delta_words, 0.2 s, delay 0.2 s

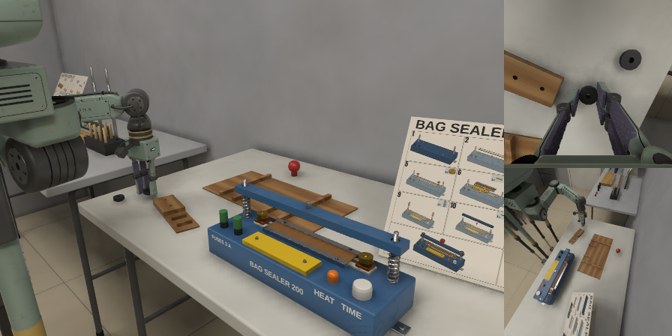R -317 428 1076, 0 100 0, -81 0 58, 29. Base. Camera 462, -1 33 94, 100 4 0

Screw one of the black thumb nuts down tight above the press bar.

R right 60 up 45 near 53 ccw 13 close 6 B500500500
